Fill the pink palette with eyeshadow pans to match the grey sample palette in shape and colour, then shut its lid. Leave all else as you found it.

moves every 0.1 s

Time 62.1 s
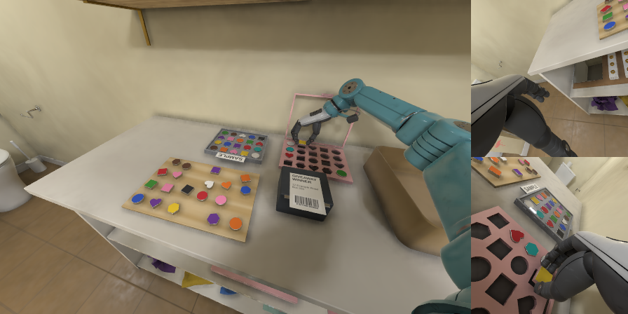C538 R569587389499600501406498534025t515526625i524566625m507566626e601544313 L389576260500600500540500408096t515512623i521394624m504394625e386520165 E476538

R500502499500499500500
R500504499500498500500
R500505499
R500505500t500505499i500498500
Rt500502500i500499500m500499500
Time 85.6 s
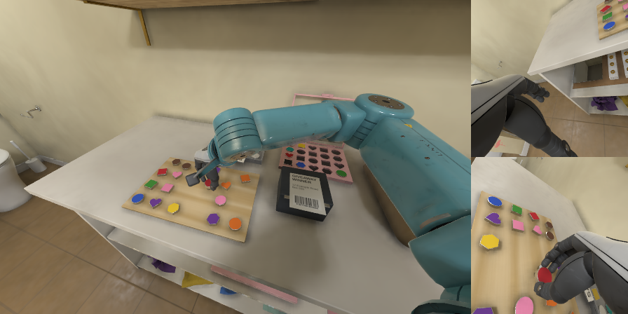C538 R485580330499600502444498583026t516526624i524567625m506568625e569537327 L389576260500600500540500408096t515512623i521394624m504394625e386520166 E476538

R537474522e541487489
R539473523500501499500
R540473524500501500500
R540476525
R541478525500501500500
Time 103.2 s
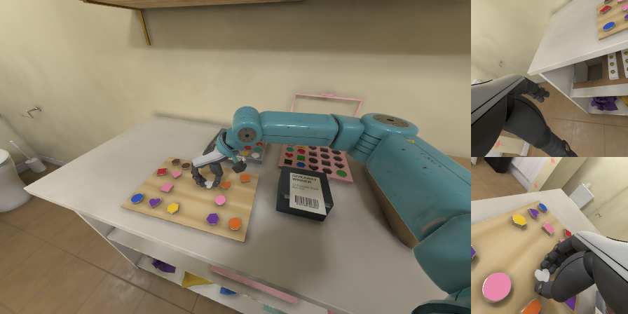C538 R480591337499600501402498522022t515527624i524564626m507565625e577546325 L389576260500600500540500408096t515512623i521394624m504394625e386520165 E476538

R500499500t500505499i500497499m500497499
R500498500
R500494500
R500490500
R503488502500505500500e503490499
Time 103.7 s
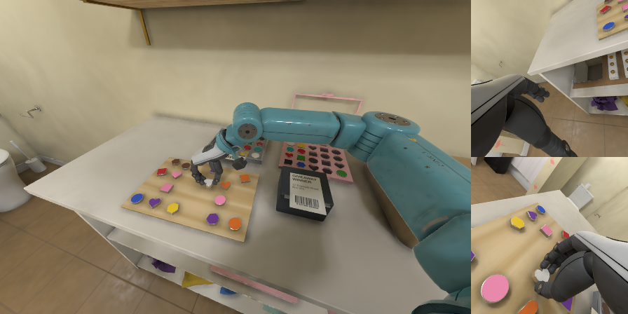C538 R480588336498600501402498522022t515527624i524563625m507565625e577545325 L389576260500600500540500408096t515512623i521394624m504394625e386520165 E476538

R508487506500511500500
R513489509500515500500
R516492511500517500500
R519496514500519500500
R522498515500520500500
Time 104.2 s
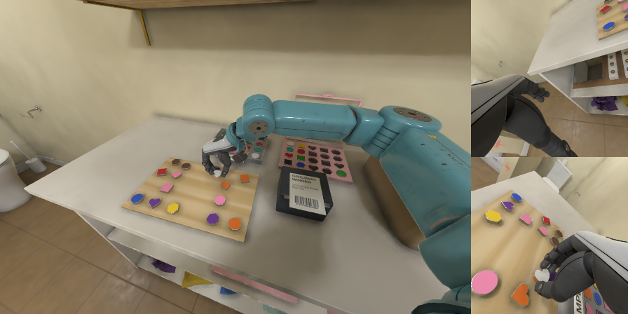C538 R488584342499600501414498550022t515527624i524563625m507565625e582542324 L389576260500600500540500408096t515512623i521394624m504394625e386520166 E476538

R525500516500521500500
R526500516500521500500
R526500516500521500500
R525500515500521500500
R526500515500521499500e511496495
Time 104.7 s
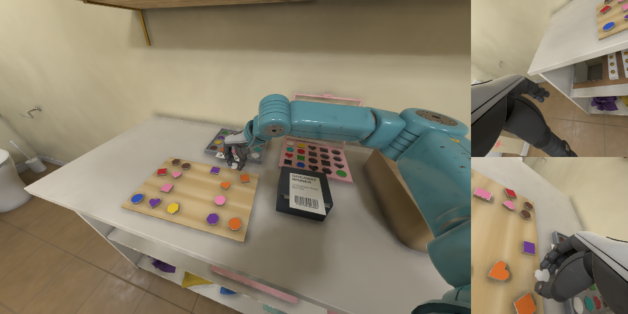C538 R502584351498600501439498579022t515527624i524563625m507565625e590542320 L389576260500600500540500408096t515512623i521394624m504394625e386520166 E476538

R526500514500521499500e511495495
R526500513500521500500
R527500513500521500500
R528500512500521500500
R528500511501521499500
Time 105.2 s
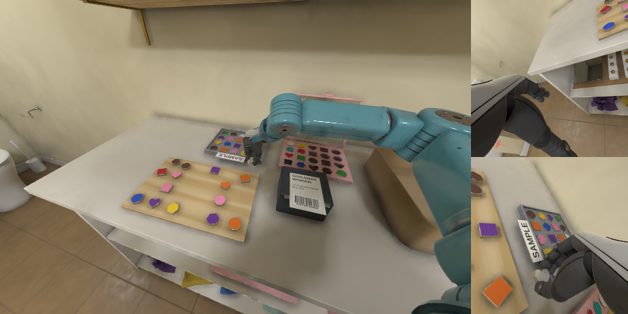C538 R515584357499600501470498596022t515527624i524563625m507565625e595541317 L389576260500600500540500408096t515512623i521394624m504394625e386520165 E476538

R528500509500521499500
R528500508500521500500
R529500507500521500500
R529500506500521499500
R529500505500521499500
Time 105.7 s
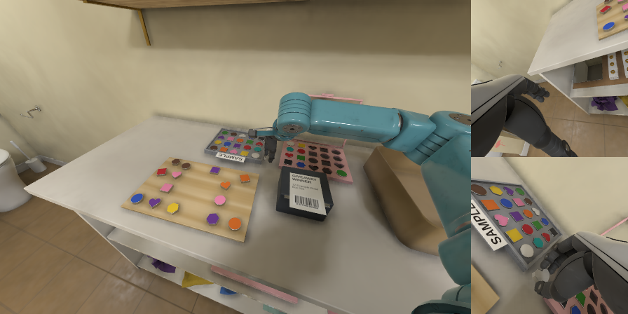C538 R532584361500600502513498599022t515527624i524563625m507565625e599541315 L389576260500600500540500408096t515512623i521394624m504394625e386520165 E476538

R529500504500521500500e508498495
R530500502500521500500e507497495
R530500500500522499500e508499495
R530500498500521499500e507501495
R530500497500521500500e508501494
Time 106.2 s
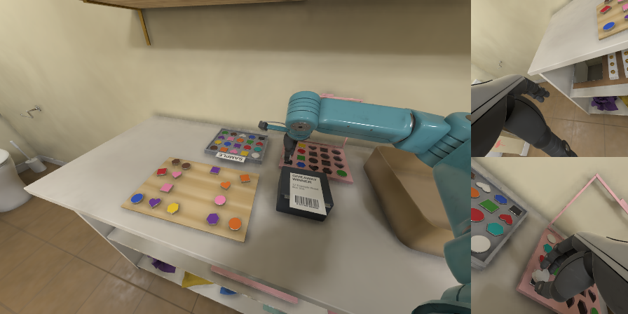C538 R547583361501600502547498589022t515527624i524563625m507565625e603541312 L389576260500600500540500408096t515512623i521394624m504394625e386520165 E476538

R529500495500521500500e508500494
R529500494500521499500e506500495
R528500492500521499500e508501494
R527501491500521500500e507501494
R524502491500520500500e506500495
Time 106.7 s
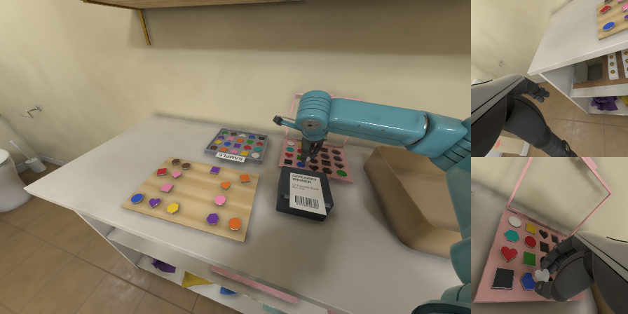C538 R563584357501600502579498561022t515527624i524563625m507565625e607541309 L389576260500600500540500408096t515512623i521394624m504394625e386520165 E476538

R520503491500518500500e504497496
R515507493499515500500e503494497
R511509495499513500500e499494500
R506506497500508499500e500496500
R502502499500503499500
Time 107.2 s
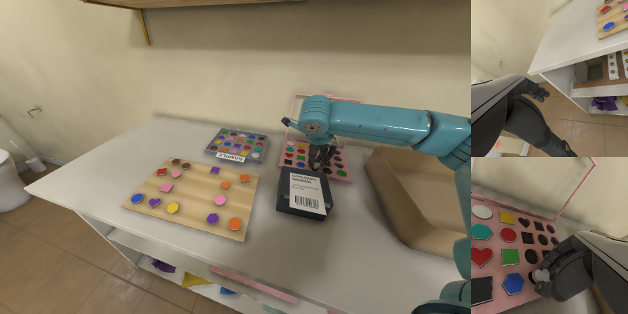C538 R569587354502600501591498542022t515527624i524563625m507565625e609539307 L389576260500600500540500408096t515512623i521394624m504394625e386520165 E476538

hold
hold
R499503502
R499505503
R500505502
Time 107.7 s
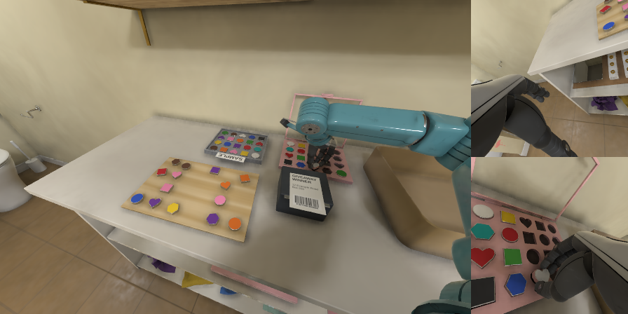C538 R569588355502600501591498542022t515527624i524563625m507565625e608539308 L389576260500600500540500408096t515512623i521394624m504394625e386520166 E476538

R501504500t500504500i499499500
R500503499500499501500t500501500i500499500m500499500
Rt500499500i500501500m500501500
R500500500500500500500i500501500m500502500
Rt500498500i500502500m500502500
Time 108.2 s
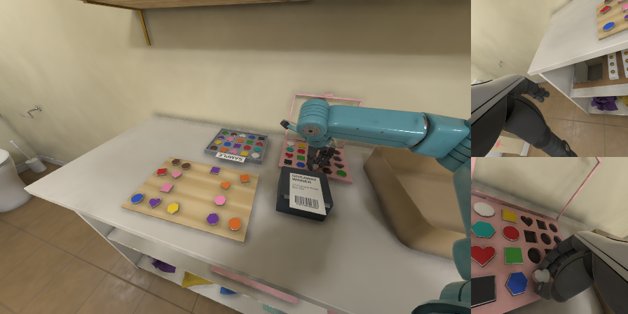C538 R569589355502600501590498543025t515526624i524565626m507567625e608540308 L389576260500600500540500408096t515512623i521394624m504394625e386520166 E476538

Rt500498500i500503500m500503500
Rt500497500i500503500m500503500
Rt500499500i500504500
hold
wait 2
R500496500
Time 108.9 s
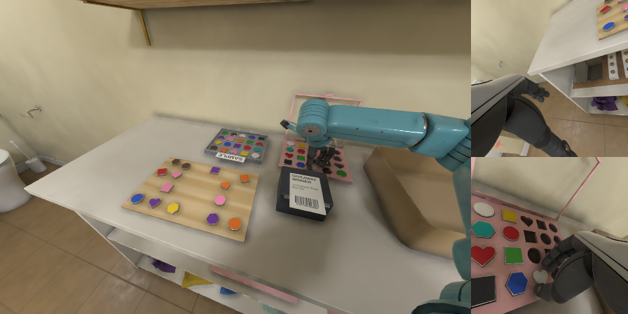C538 R569589355502600501590498543031t515524625i524570626m507570625e608540308 L389576260500600500540500408096t515512623i521394624m504394625e386520166 E476538

R499491501500499500500t500498500i500502500m500502500
R492488506500496500500t500496500i500504500m500504500
R483488511500493500500
R470492515500490500500
R460496515500489500500
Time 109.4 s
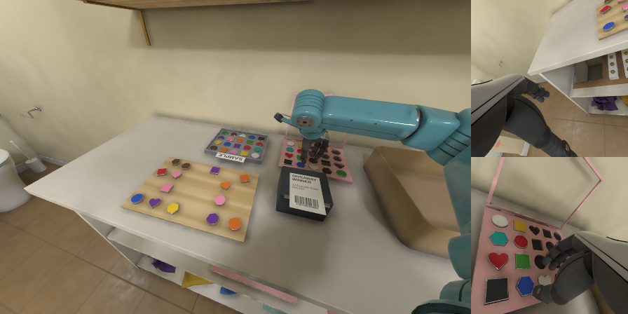C538 R562584359502600501586498551038t515520624i524573626m507574625e604538312 L389576260500600500540500408096t515512623i521394624m504394625e386520166 E476538

R451499509500488500500e468486520
R446500500500487500500e465478518
R446499488501487500500e465474514
R449500478500488501500e466473510
R453500470500488501500e470472506
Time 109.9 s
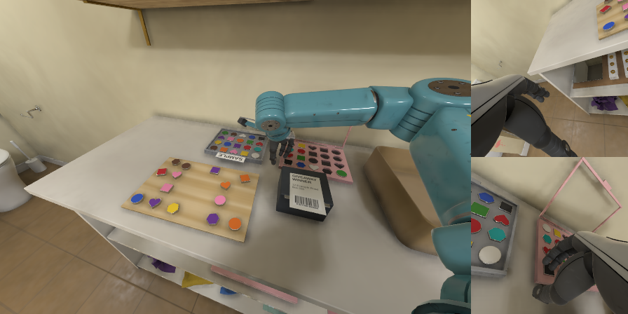C538 R535584357502600501573498569039t515520624i524574626m507574625e586527320 L389576260500600500540500408096t515512623i521394624m504394625e386520166 E476538

R457500464500488500500e470478505
R461500459500488500500e471484505
R464500456500488500500e469480501
R467500454499487501500e468481499
R470500452499487500500e467485499
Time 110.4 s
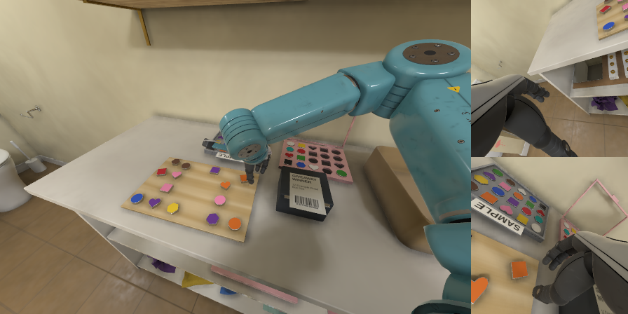C538 R514584335501600502555497583039t515520624i524574626m507574625e569516322 L389576260500600500540500408096t515512623i521394624m504394625e386520166 E476538

R473500451499488500500e465482496
R476501450499488500500e462482493
R479502452499488500500e464487493
R482503455499488500500
R487505464499489501500
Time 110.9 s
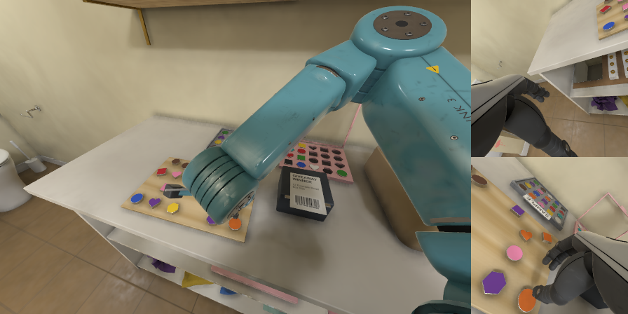C538 R502584310501600502535498594039t515520624i524574626m507574625e549508319 L389575260500600500540500408096t515512623i521394624m504394625e386520165 E476538

R491508474499491501500
R496506487499495500500
R499502496500498500500
hold
hold
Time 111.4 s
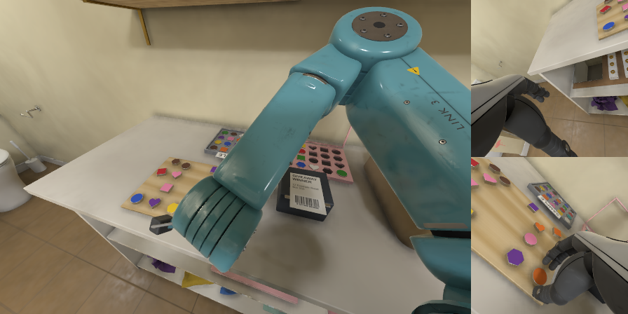C538 R500586303500600502527498596039t515520624i524574626m507574625e543509318 L389575260500600500540500408096t515512623i521394624m504394625e386520165 E476538

R500504503
R500508505
R500510504
R500508502
R500505501
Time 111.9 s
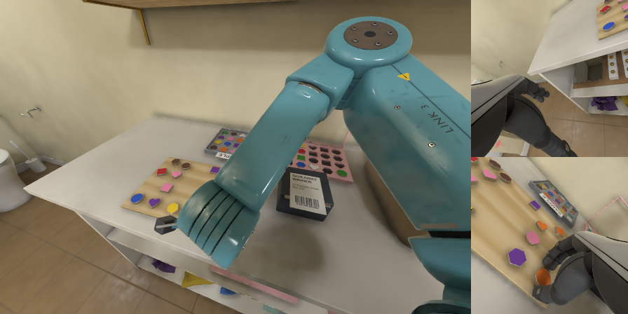C538 R500590304500600502527498596039t515520624i524574626m507574625e543511319 L389575260500600500540500408096t515512623i521394624m504394625e386520165 E476538

R500503500
hold
hold
Rt501504500i500496500m500497500
Rt501506500i500494500m500491500
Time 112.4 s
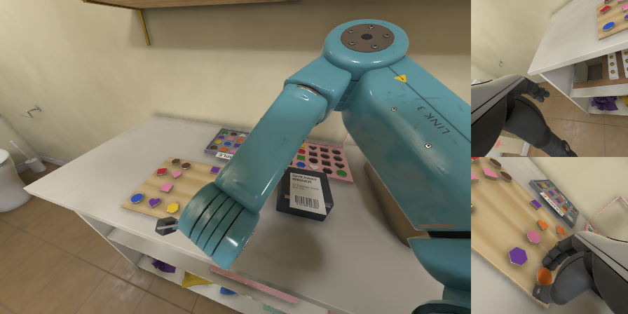C538 R500591304500600502527498596036t515521625i524572626m507572626e543512319 L389575260500600500540500408096t515512623i521394624m504394625e386520165 E476538

Rm500493500
Rt500505500i500494500m500494500
Rt500501500i499499500m500499500
Rt500504499i499498499m499497499
Rt500505498
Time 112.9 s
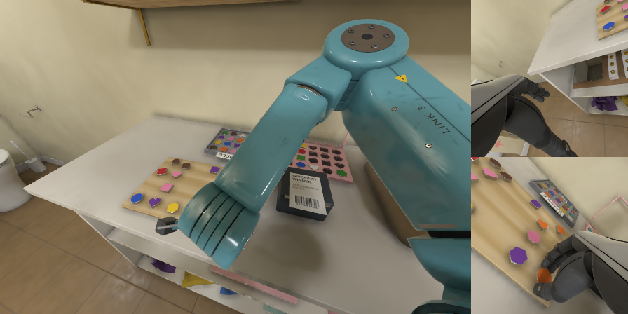C538 R500591304500600502527498596027t515525624i523566625m506567626e543512319 L389575260500600500540500408096t515512623i521394624m504394625e386520165 E476538

Rt500507499i500497500m500496499
R500500500t500506499m500496499
R500499500
R500498500i500498499
R500495500
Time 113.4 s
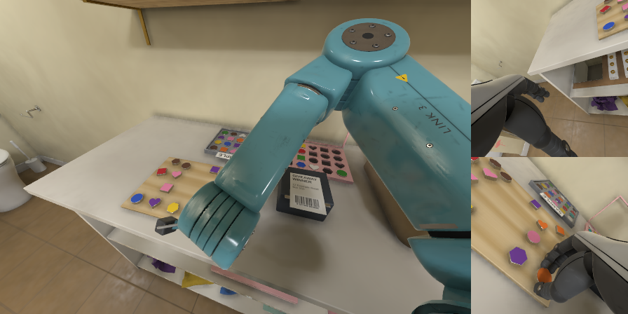C538 R500590304500600502527498596025t515525624i524565625m506567626e543512319 L389575260500600500540500408096t515512623i521394624m504394625e386520165 E476538

R500491502
R501488509
R503487518500501500500
R506489530
R509492540500501500500
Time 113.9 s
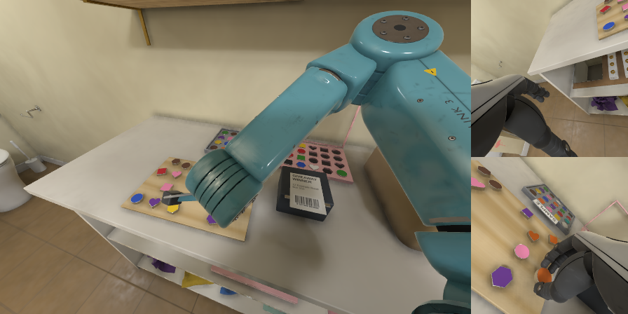C538 R502584314500600502528498596025t515525624i524565625m506567626e552510320 L389575260500600500540500408096t515512623i521394624m504394625e386520165 E476538

R512496547500501500500e538504503
R516498550500501500500e537504500
R520499549e538509500
R523500548501501500500e535511499
R526501546e535510497
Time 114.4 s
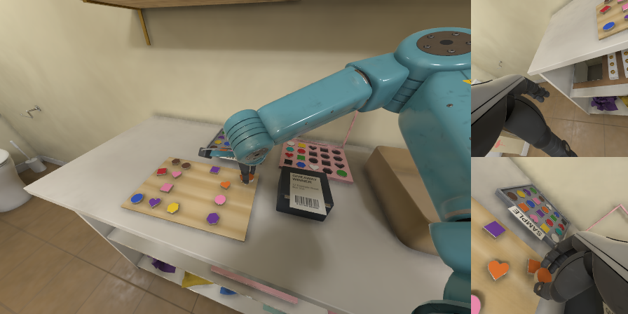C538 R512584339501600501529498596025t515525624i524565625m506567626e572514320 L389576260500600500540500408096t515512623i521394624m504394625e386520165 E476538

R530500543501501500500e535508494
R534500540
R538499537500501500500
R542499532500502500500
R544500527
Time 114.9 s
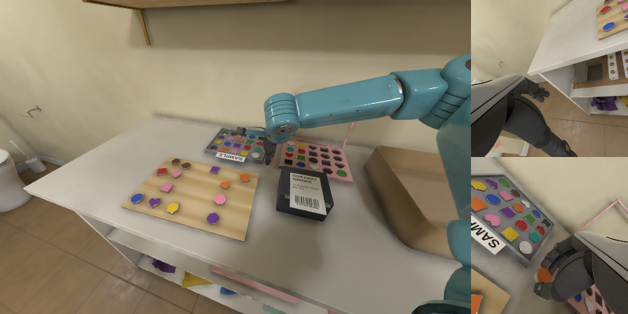C538 R529583357501600501531499595025t515525624i524565625m506567626e591520315 L389575260500600500540500408096t515512623i521394624m504394625e386520165 E476538

R547501522501501500500
R550500518
R552500512501501500500
R551500508
R549501503500501500500
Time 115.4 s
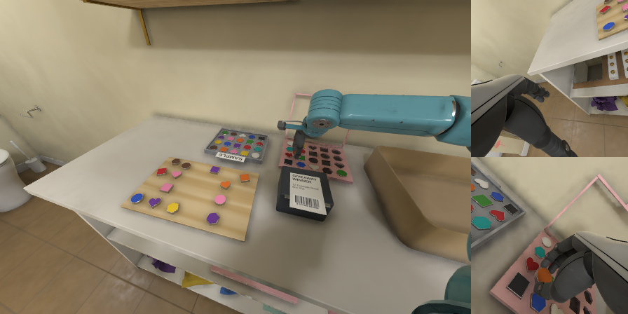C538 R556584366500600502532498595025t515525624i524565625m506567626e611530304 L389575260500600500540500408096t515512623i521394624m504394625e386520165 E476538

R545503500
R535507498500501499500
R525509497500501499500
R513507498
hold
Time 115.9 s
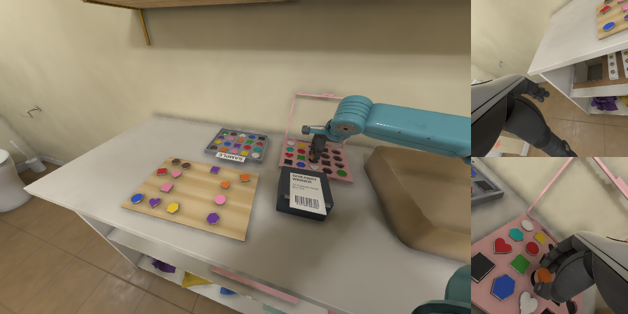C538 R572587365501600502534498594025t515525624i524565625m506567626e620539293 L389575260500600500540500408096t515512623i521394624m504394625e386520165 E476538

hold
hold
hold
R500502500
R499504500
R499505500
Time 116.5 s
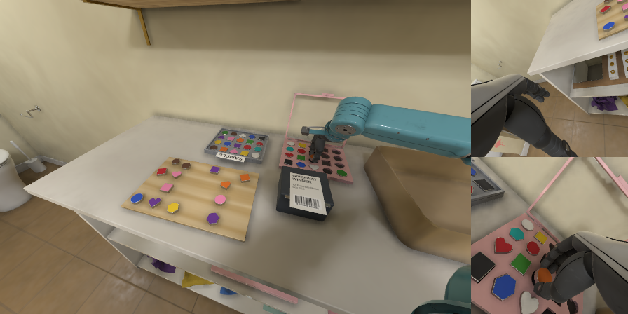C538 R572588365501600502534498594025t515525624i524565625m506567626e620539294 L389575260500600500540500408096t515512623i521394624m504394625e386520165 E476538

R500505500t499504499m500497499
Rt500501500i500499500m500499500
Rt500499500i500501500m500501500
Rt500499500i500502500m500502500
Rt500498500i500503500m500502500
